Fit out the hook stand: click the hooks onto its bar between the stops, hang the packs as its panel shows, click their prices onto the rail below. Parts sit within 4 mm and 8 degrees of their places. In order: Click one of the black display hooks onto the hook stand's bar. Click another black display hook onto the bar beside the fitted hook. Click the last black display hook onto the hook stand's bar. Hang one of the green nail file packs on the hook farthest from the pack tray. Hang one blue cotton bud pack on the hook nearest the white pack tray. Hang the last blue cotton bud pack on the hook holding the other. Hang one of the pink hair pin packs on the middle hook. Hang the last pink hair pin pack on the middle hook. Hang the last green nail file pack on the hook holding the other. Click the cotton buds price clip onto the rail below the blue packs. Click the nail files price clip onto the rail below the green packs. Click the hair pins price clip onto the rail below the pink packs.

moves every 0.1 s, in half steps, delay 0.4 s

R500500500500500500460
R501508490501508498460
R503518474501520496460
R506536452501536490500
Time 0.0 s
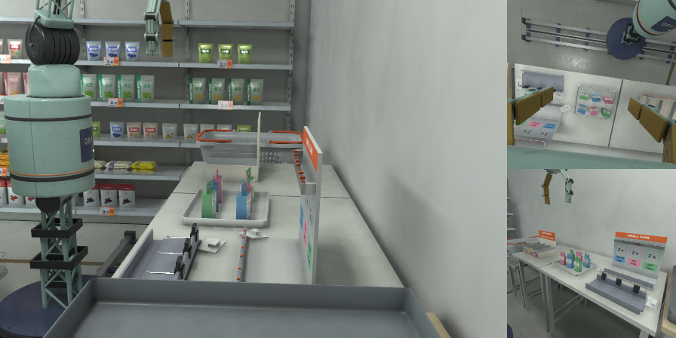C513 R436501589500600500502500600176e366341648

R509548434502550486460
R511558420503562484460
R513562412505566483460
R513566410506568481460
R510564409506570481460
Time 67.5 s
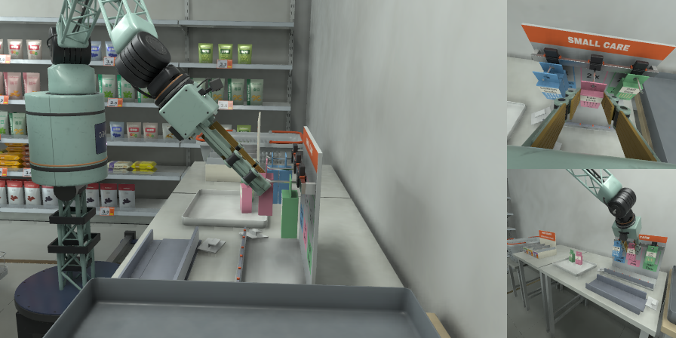C513 R504563496570571498497500400053e397441587

R520502497
R509504498499500498514
hold
hold
hold
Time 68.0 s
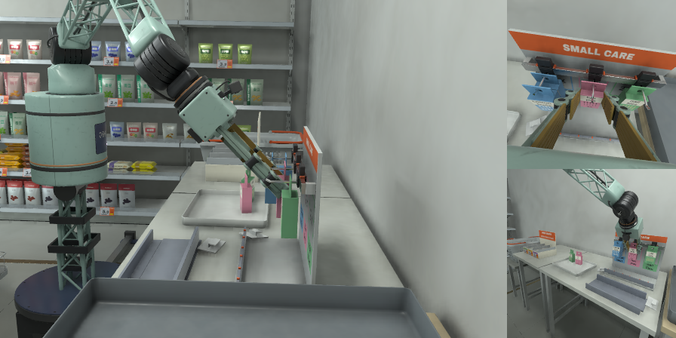C513 R513564496570571498497500400053e402447588

hold
hold
hold
hold
R475496501
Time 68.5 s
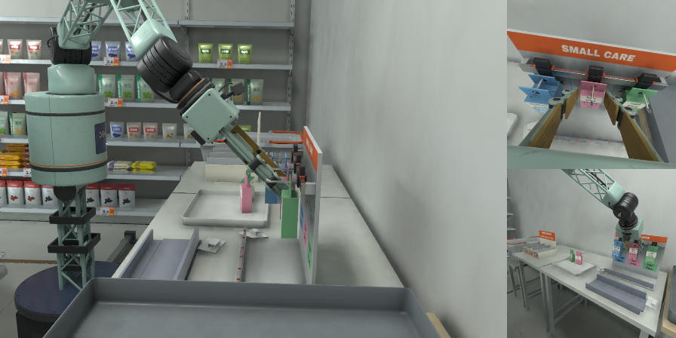C513 R514564496571571498497500400068e402448587

R448494506
R423490522
R421496544
R441508577501496502500
R464518602501492502500
R481528615503492505500
R485526616503492503500
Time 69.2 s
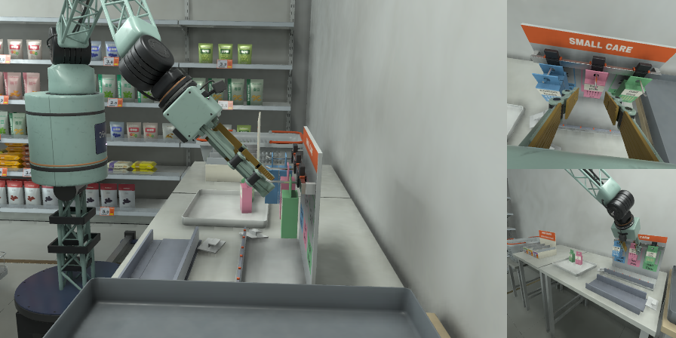C513 R503563498571570496496499400068e397440587

R485524616503492503500
R485526616503490503500
R485526618505490504500
R483526616505490504500
R485526616
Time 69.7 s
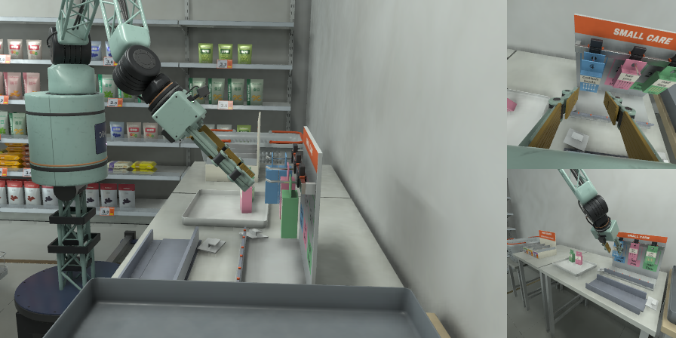C513 R494568524572570498499498400068e395423594

R485526616504492501500
R485526616504490501500
R484528614503490503500
R485526616503490503500
R485524616504492501500
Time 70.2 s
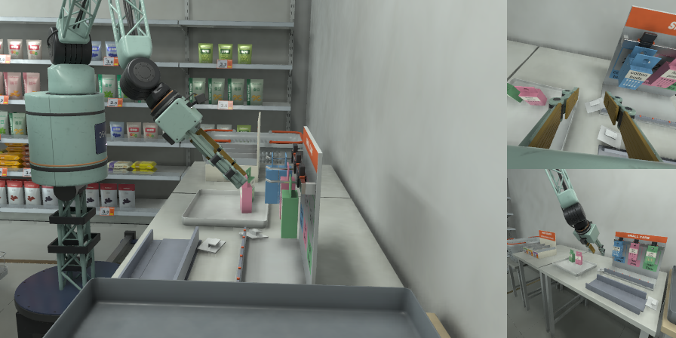C513 R489575554571570502504499400068e398413602

R484526612504492501500
R487526604504492501500
R489520582504492501500
R494514559
R497508530
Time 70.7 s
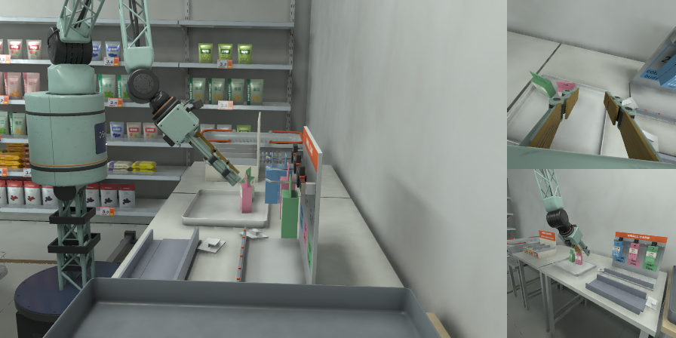C513 R485581583571570505509499400068e403409608

R499504510502496501500
R500500500
hold
hold
hold
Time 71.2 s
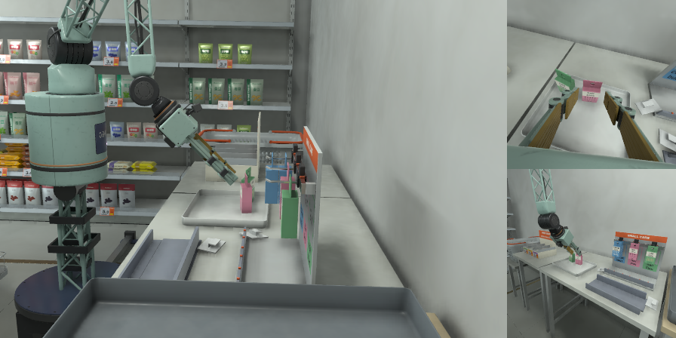C513 R482585599570571508512499401068e408409611

hold
hold
R501500498
hold
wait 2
R512516501
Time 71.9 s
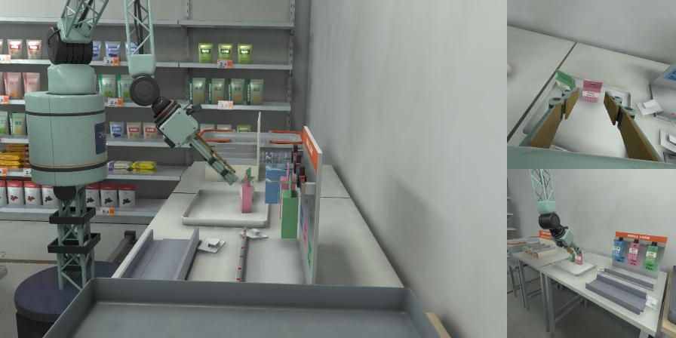C513 R482585599570571509513500401068e408409611

R526532503
R534542504
R534540504
R530534503
R524530503
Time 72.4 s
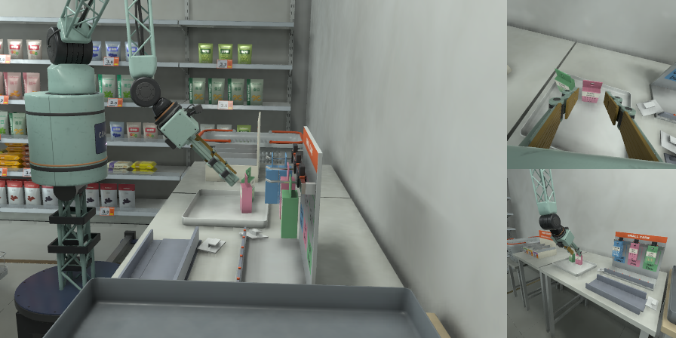C513 R484587599570571510513500401068e409410611

R514516502
hold
hold
R498500501500500500484
hold
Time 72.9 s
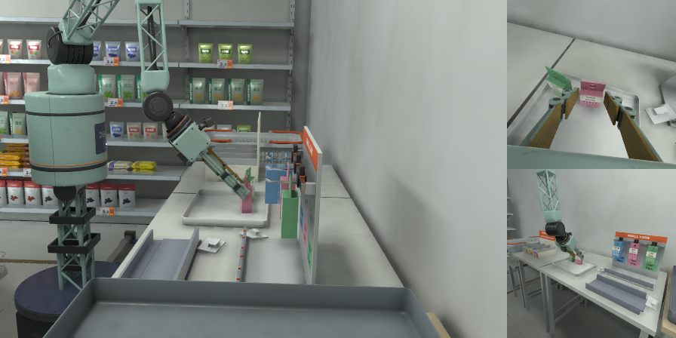C513 R491596599570571510514500401068e416420610

R500500500
hold
hold
hold
R499476498
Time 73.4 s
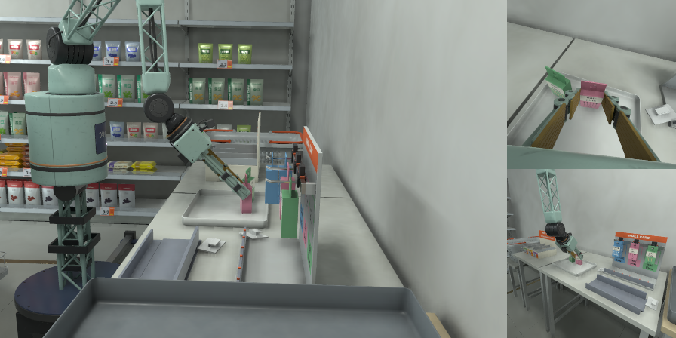C513 R492596600570571510513500401054e417421610

R499454487
R501446454500502500500
R502456421500504500500
R502466399500506500500
R500468392
R503472388500506500500
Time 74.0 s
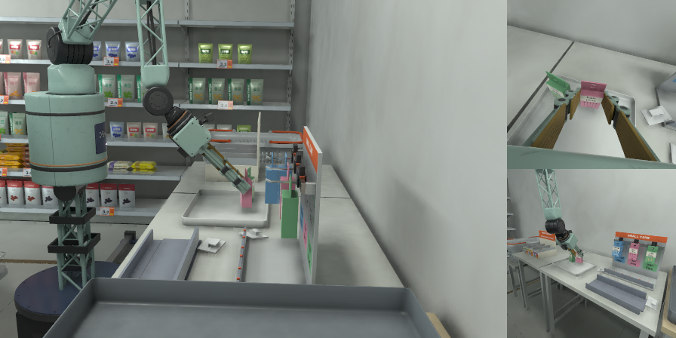C513 R492590598570571509513500401053e415417611

R500472390
R500470390499508498500
R503472388
R502472390496508499500
R502472390496508499500
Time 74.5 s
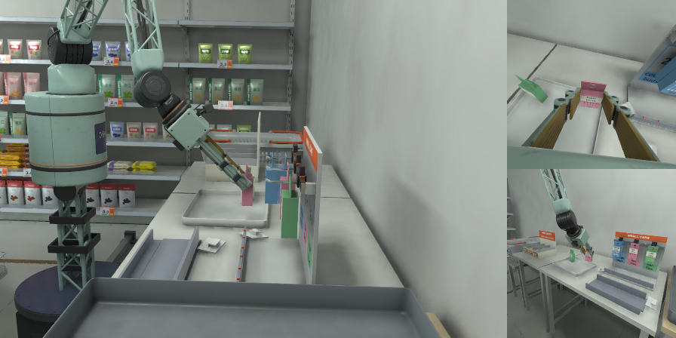C513 R492582571570571507509501400053e406414606

R502472390496508499500
R503474388499508498500
R504472391499508498500
R502470390497508497500
R502472390497508497500
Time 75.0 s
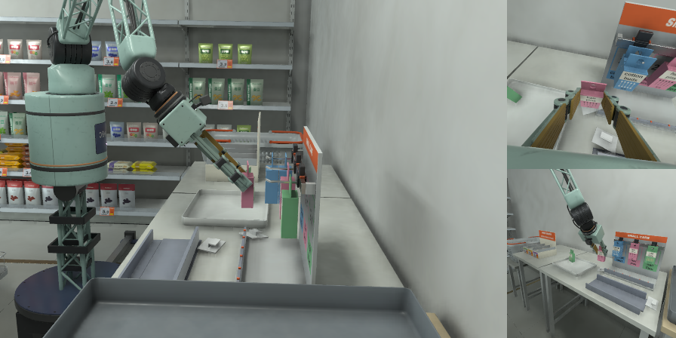C513 R493574543570571504505501400053e399418599

R504472393497508497500
R510472395497508497500
R515474404497508497500
R528482433
R533492464
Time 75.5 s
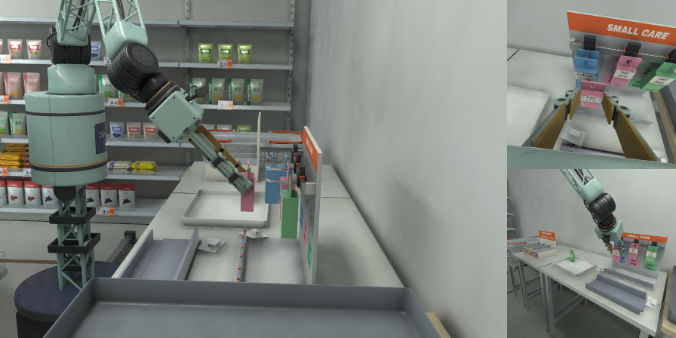C513 R493567514570571502501502400053e394426591

R527498487
hold
R504498501
hold
R502500501498502499500
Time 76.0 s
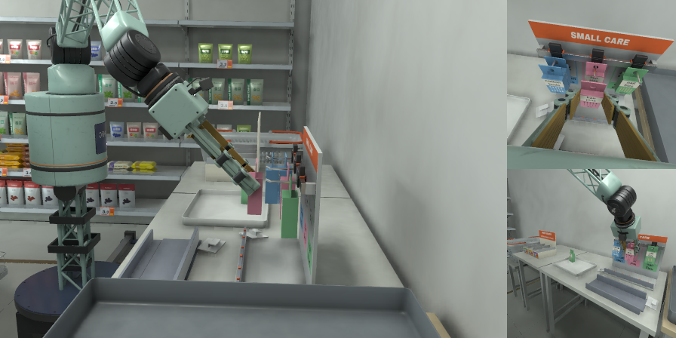C513 R498563496570572500498501400053e393439586

hold
hold
hold
R515500500
R532498499501498498500
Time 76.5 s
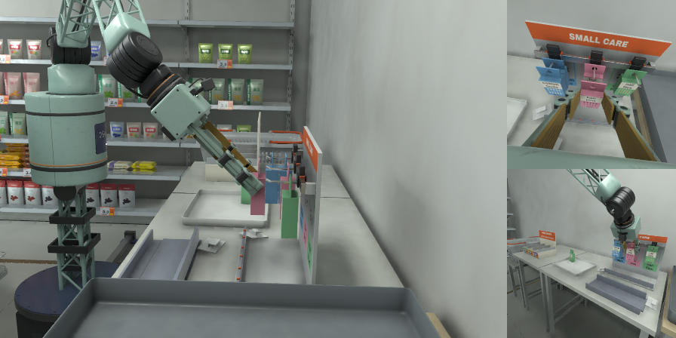C513 R499563496571571497496500400053e394438586

R538504498
R530510498
R515510498
R507508498500502500514
hold
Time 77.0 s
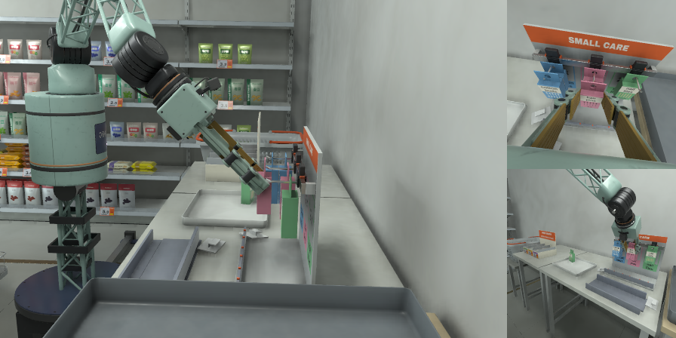C513 R503562496571570498497500400053e396440587

hold
hold
hold
hold
R479496502
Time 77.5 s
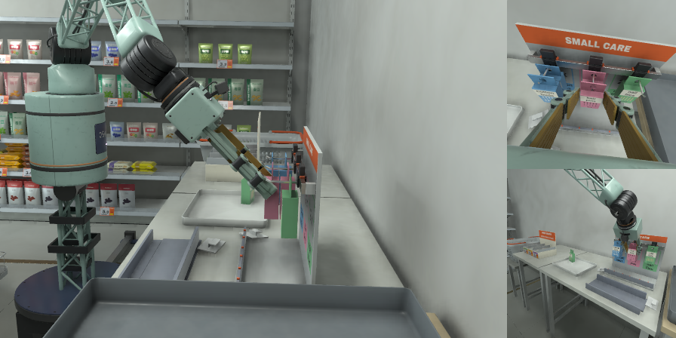C513 R506564496571571498497500400068e398443586

R455492506
R430488519
R423494536
R445504567502502501500
R473512594502504501500
R493520610501504502500
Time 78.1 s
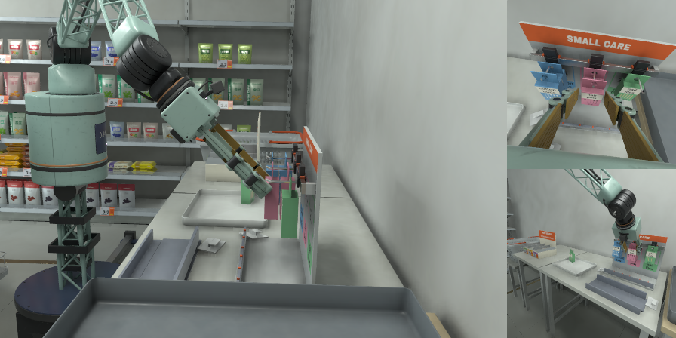C513 R502563496571570497497500400068e396440587

R495520613503504505500
R495518611503502505500
R497520612503502503500
R497520612503502503500
R499520612503502503500
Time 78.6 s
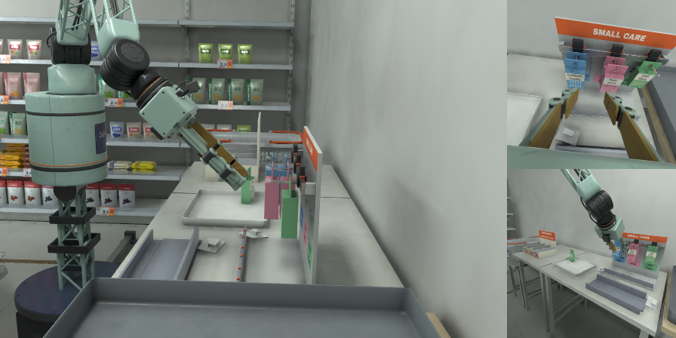C513 R490565514572569494493499400068e391422593

R499520612503502503500
R497520612504504501500
R497522612504504501500
R498520610504502501500
R498520610503502503500
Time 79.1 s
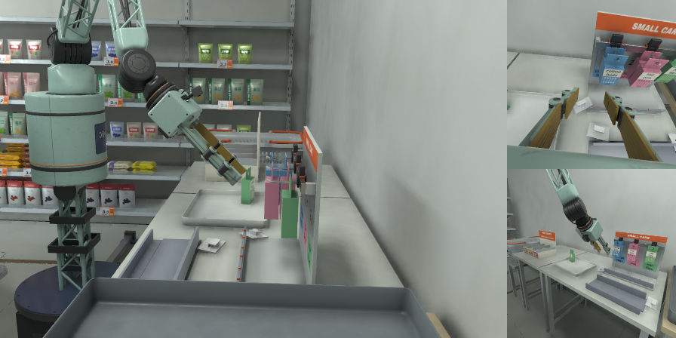C513 R488569542571570490487499401068e396409603

R496520609503502503500
R498520610502504501500
R496520609502504501500
R496520609502504501500
R498520610504502501500
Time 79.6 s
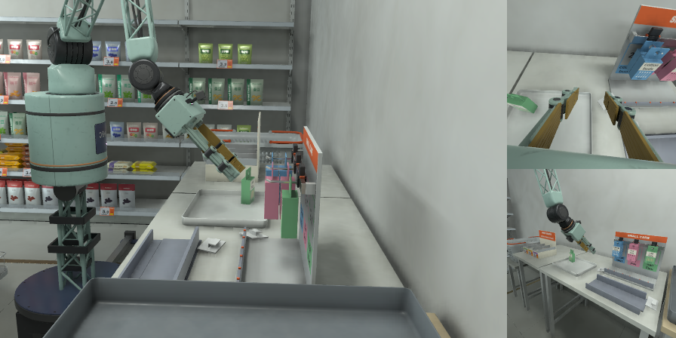C513 R487574570570570487482499402068e404403613

R498520608502504501500
R497520605502504501500
R495518603502504501500
R496518594502502501500
R497516574502502501500
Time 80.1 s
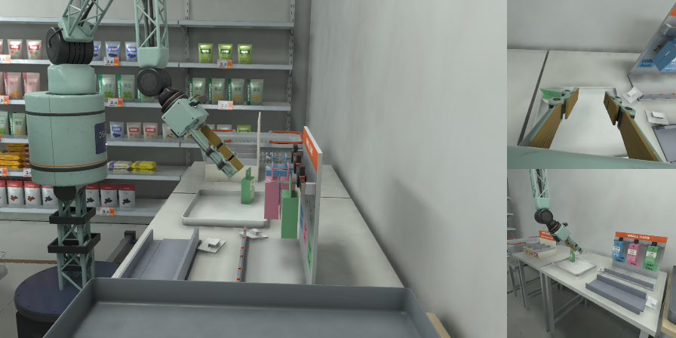C513 R485579599569570484478499403068e416403624

R500510550
R501504525
R500502508
hold
hold
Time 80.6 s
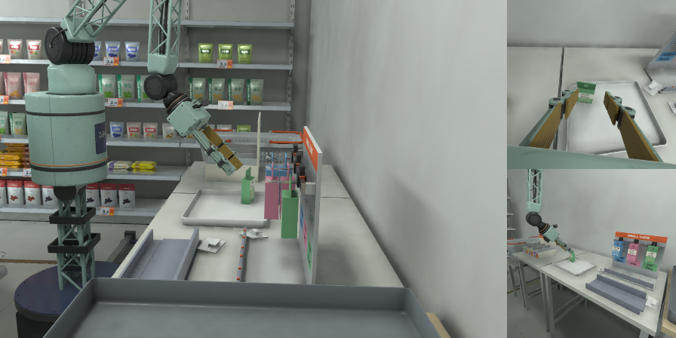C513 R484584623568571481473499404068e431406636

R500500500500500500500
hold
hold
hold
R516512496502500507500
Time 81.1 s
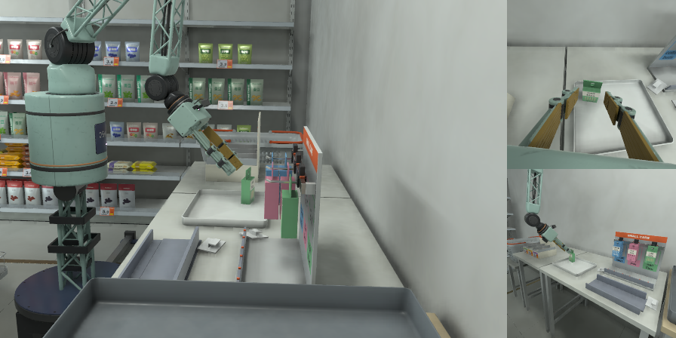C513 R484584627568571481474500404068e432407637

R531526492504500514500
R538538490504500514500
R532540490502500509500
R527538491501502504500
R523532494
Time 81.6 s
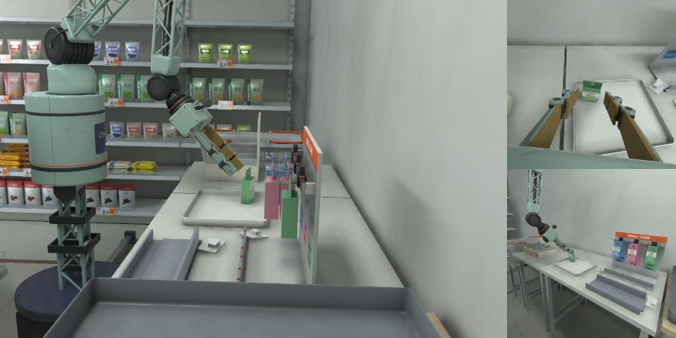C513 R486586626566573482473500404068e433407638

R513518498
hold
hold
R498500499500500500484
hold
